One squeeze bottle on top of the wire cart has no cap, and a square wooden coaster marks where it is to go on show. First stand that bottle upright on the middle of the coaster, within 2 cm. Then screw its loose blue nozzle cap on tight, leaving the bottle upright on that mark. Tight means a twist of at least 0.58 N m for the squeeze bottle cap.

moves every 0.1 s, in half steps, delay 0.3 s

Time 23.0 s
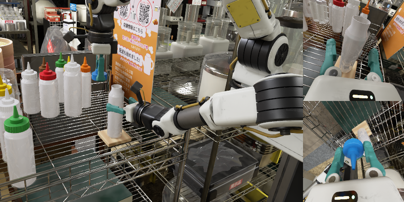C524 R471567436500600499473500596041e537488402 L483591444431512571572500570072e562543354

R523498519
hold
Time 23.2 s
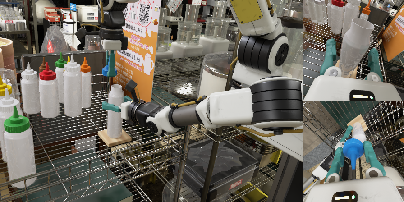C524 R478566442500600499473501596041e540485404 L479592448431512571572500570072e562546360

hold
L502496500500500500460
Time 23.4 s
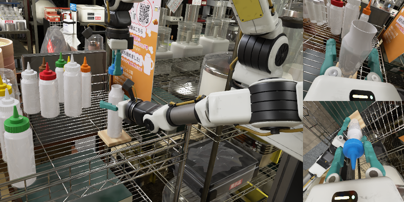C524 R481566445500600499473501596041e542483405 L478592449431512571572500570072e563548364

L502496502500500500460
L504498501500500500460
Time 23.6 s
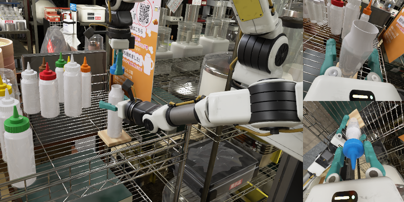C524 R481566446501600500473500596041e542483406 L477592449431512571571500570072e563548364

hold
hold
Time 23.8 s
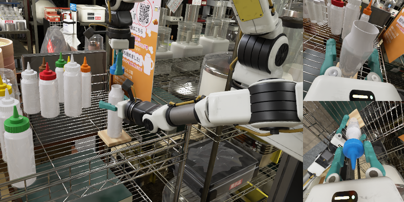C524 R481566446501600500473500596041e542483406 L477592449431512571571500570072e563548365

L504496499500500500470
hold
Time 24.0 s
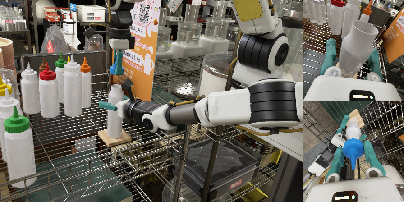C524 R481566446501600500473500596041e542483406 L477592450431512571571500570069e563548365

hold
hold
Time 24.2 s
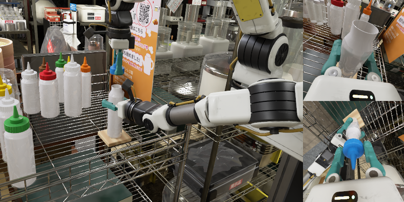C524 R481566446501600500473500596041e542483406 L477592449431512571571500570046e563548365

hold
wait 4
L504496497
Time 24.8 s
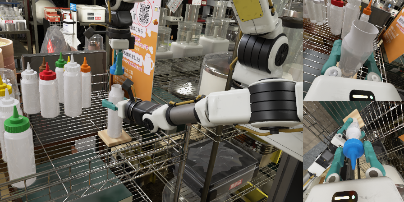C524 R481566446501600500473500596041e542483406 L477592450431513571571500570046e563548365

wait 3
R504516499
R506534497500498500500
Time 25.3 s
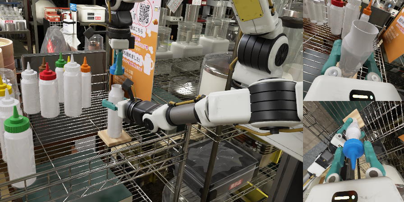C524 R481566446501600500473500596041e542483406 L477592449431513571571500570046e563548364

R506544499500494502500
R504540499500486502500
R504532499500474502500
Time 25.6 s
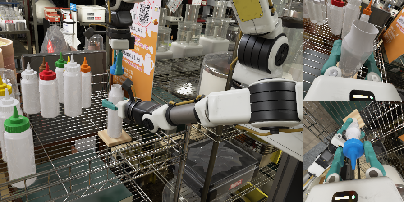C524 R481568446501600500473501596041e541484405 L477592449431513571571500570046e563548364

R504522499500462500500
R504512499500446500500
